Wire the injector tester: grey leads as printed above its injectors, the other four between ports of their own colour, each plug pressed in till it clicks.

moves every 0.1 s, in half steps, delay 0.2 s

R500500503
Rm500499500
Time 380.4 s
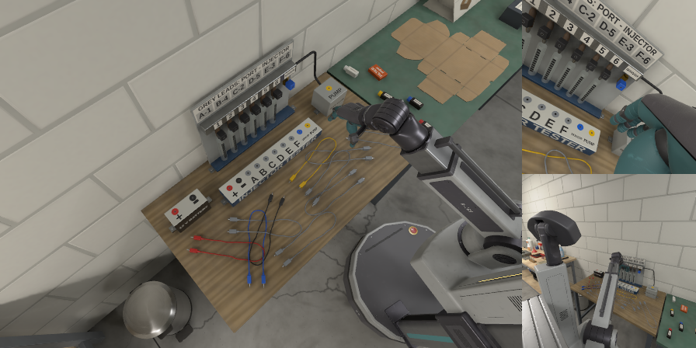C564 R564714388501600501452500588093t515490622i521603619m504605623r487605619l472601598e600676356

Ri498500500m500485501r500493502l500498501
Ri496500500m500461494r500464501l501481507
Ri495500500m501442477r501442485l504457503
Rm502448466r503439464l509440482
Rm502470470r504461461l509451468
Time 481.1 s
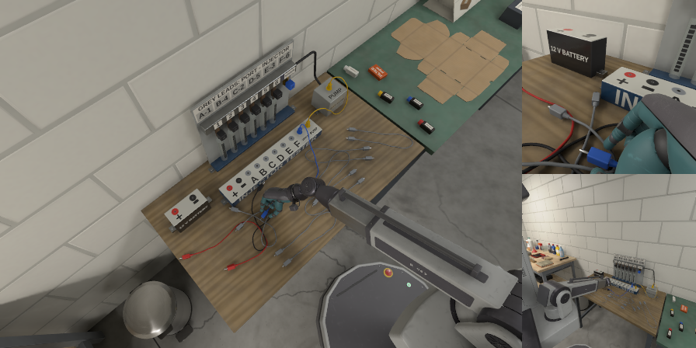C564 R503789345468584456419500559008t515528622i515566623m506536586r491532579l482532570e560738338

R501502501t500502500i500502500l500501501
R501504501i499504501m500500501
R501504501
R501504501i500499500
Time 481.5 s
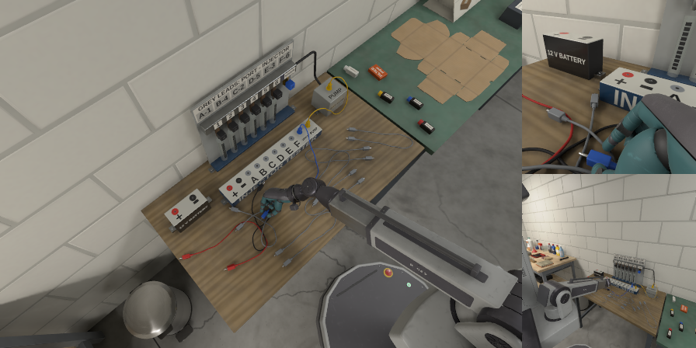C564 R503790345466583455420499560004t515532621i516565623m506536587r491532578l482532570e560740338

Rt500510498i501492499m500500499r500499498l500500499
Rt502520493i503481495m500498496r500499496l501499496
Rt502520493i503482495
Rt500510497i501491498m500498496r500499496l502500496
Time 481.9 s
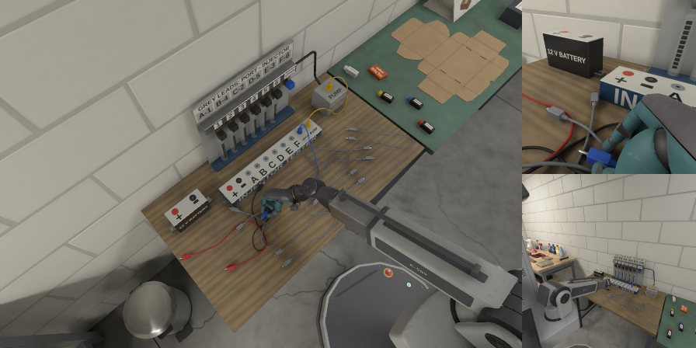C564 R503791345466583455420500560000t516535621i516561622m506536586r491531578l482532570e560740338

Rt500501500i500501500m501498496r500499496l502500496
Rt500502500i500498500m501498496r500499496l501499496
Rt500508498i501493498m500500497r500499496l500499499
Rt501513496i502487497m500500497r500499496l500500499
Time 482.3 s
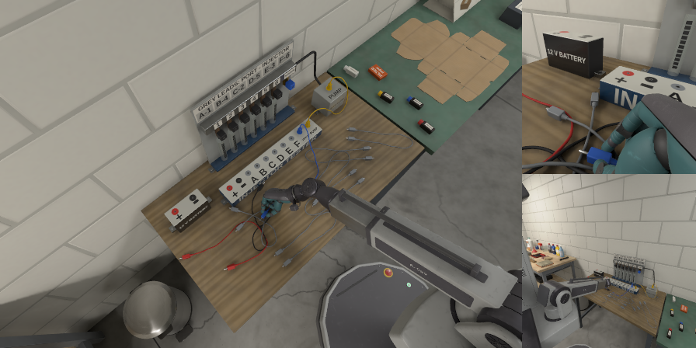C564 R503791345466583455420500560000t516536621i516561622m506534582r492530574l483532565e560740338

Rt501515494i502485496m500499496r500499496l500500497
Rm500499496r500499496l501500497
R501496501t501515494i502485496m500499496r500499496l501500497
R501490501m500500496r500500496l501500498
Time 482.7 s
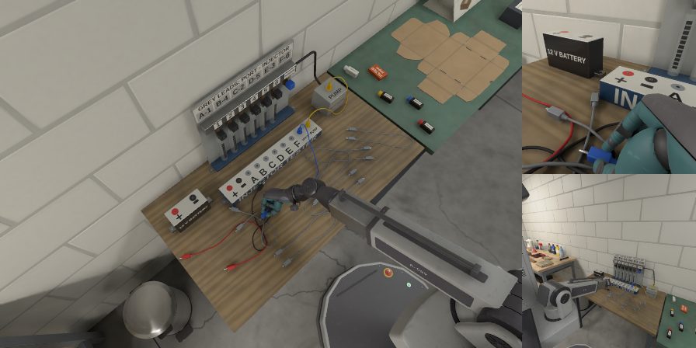C564 R503790345466583455420500560000t516537622i516561622m507532577r492529569l483531561e560740338

R503484500r500500496l500500498
R504480496t502516494m500500497
R510478490
R518476482i503485496m500500497r500500497
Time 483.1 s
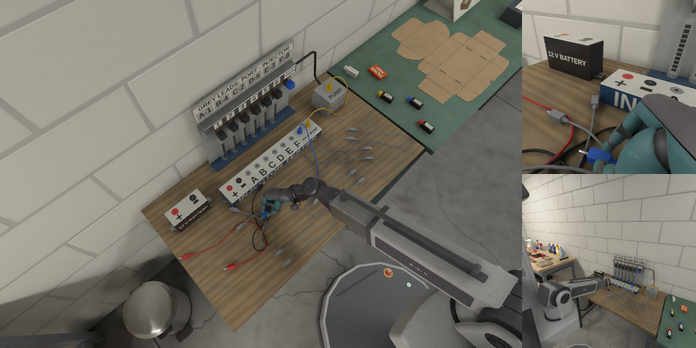C564 R503788345466583455420499560000t515537622i516560622m507532573r492529566l483531557e561739338

R530480470
R533488465
R521494476
hold
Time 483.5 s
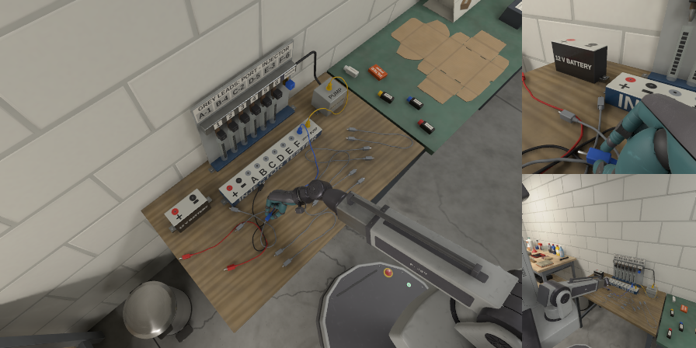C564 R507784341466583455420499560000t515536622i517560622m507532570r492528564l483531557e564735333

R501500501
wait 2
R504500501
R513504499
R525508494
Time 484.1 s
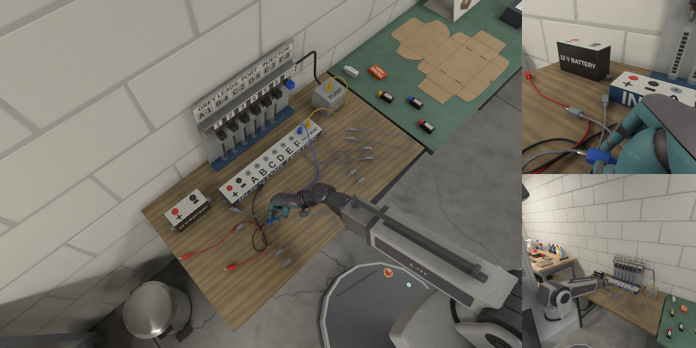C564 R509783338466583455420499560000t515536622i518560622m507532570r492528564l483531557e567734330

R538512493
R544516490
R537518492
R525520494t504517494i501486496
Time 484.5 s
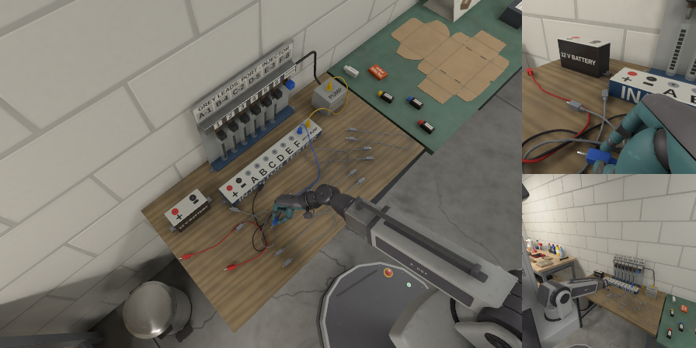C564 R514785337466583455420499560000t515536622i518560622m507532570r492528564l483531557e571735329

R513520499
R504516501
R501510501
hold
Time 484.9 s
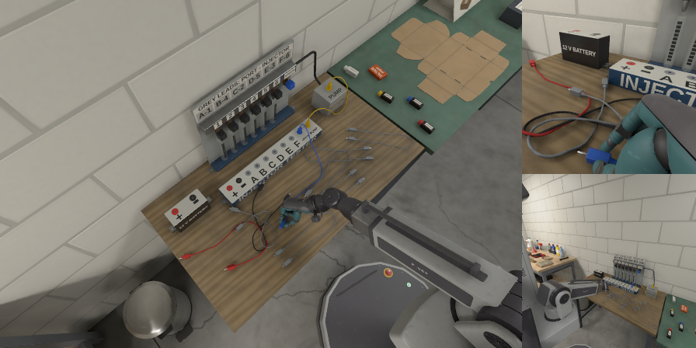C564 R520789335466583455420499560000t516536622i517560622m507532570r492528564l483531557e576738327

hold
R500500503
hold
Rt501509497i500493498r500500499
Rt499500500i500501500r500499500
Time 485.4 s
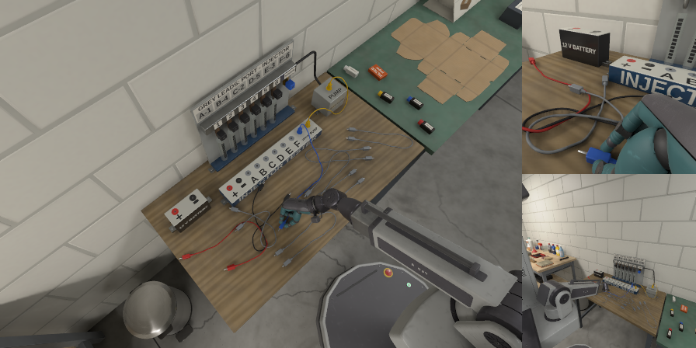C564 R520790335466583455420499560000t516536622i517560622m507532570r492528564l483531557e576739327

Rt500499500r499500500
Rr500500499
Rt500499500i500501500r500500499
hold
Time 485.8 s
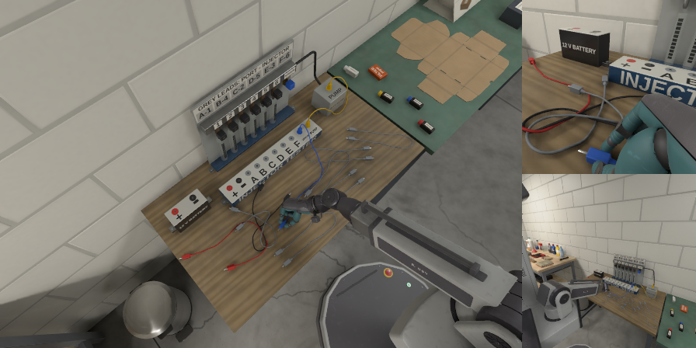C564 R520790335466583455420500560000t516535623i517561622m507532570r492528564l483531557e576739327

Rt500495500i499505501m500500501r500500501l500500501
Rt500493499i499507500m500501508r500500503l500500502
Ri499505500m500501511r499502507l500500508
Ri499502500m500503512r499501507l500500508
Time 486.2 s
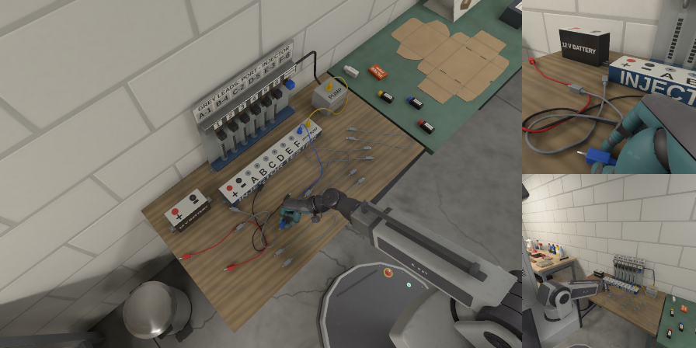C564 R520790335466583455420500560000t516534623i517562622m507532570r492528564l483531557e576739327

Rl500501509
Rm499503506r500501503
Rr500501503l500502505
Rr500501503l500501502
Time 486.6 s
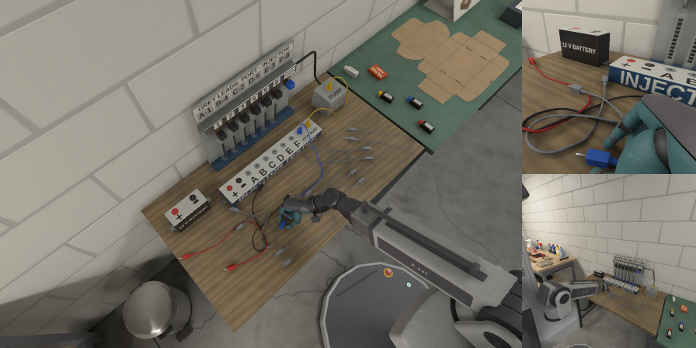C564 R520790335466583455420500560009t516527622i516568623m507535582r492529573l482531565e576739327

Rm500500502r500501503l500501502
Rl500501502
hold
R501500501500496500500
R500502500499490501500l500500501
R500502500497484500500
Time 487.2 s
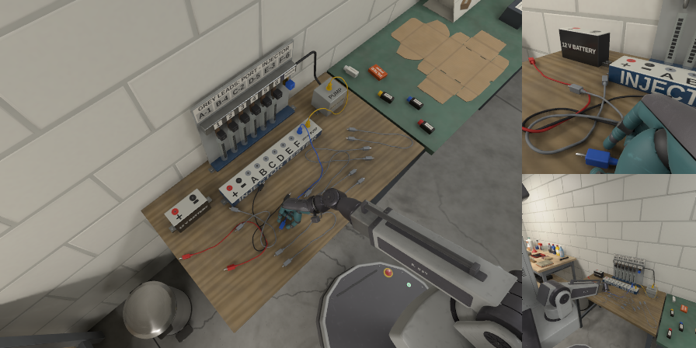C564 R520790335466583455420500560010t516527622i515568623m506536587r492531578l482532569e576739327

R500502500499484499500
R500502500500488500500
R500504500500492500500
hold
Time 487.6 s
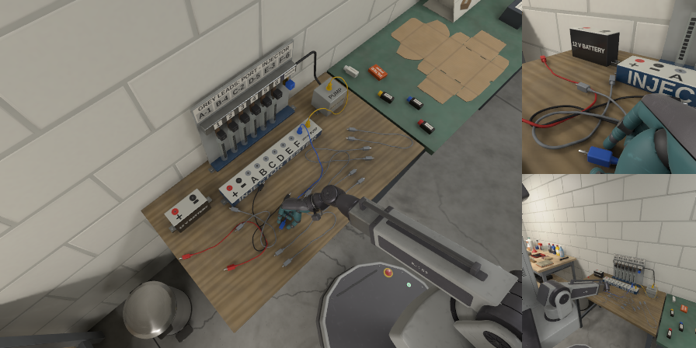C564 R520791334470582452415500552010t516527622i515568623m506536587r492531578l482532570e575739331

R501502501500498500500t499500500
hold
R500502503
Rt498500501
